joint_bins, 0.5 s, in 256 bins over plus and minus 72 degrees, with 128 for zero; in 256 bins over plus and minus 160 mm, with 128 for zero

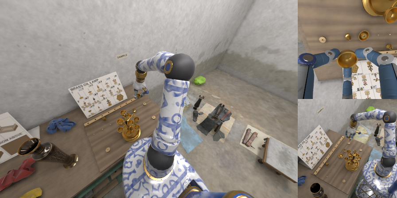R joints 60 30 45 102 -14 54 -71, 492 -157 251, 9 14 -99, 49 85 17, 34, tips 0 -25 146, 22 12 146, -21 12 146. Torso joints 584. Base. Camera 3 104 826, 53 -40 -75, -60 -80 0

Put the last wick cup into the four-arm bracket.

150 99 152 157 148 128 91 33 128 128 128 128 128 128 128 128 128 128 128 128 128
